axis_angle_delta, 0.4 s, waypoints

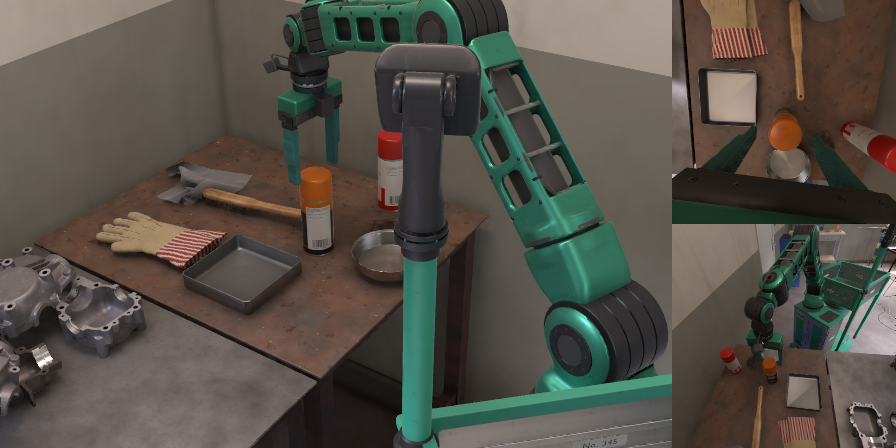R 902 237 191, 0 0 -100, 64 -77 0, 98. Camera -549 414 977, 84 -13 -53, -17 -99 -3

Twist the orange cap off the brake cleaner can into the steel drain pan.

position: 0.0 0.0 -3.7
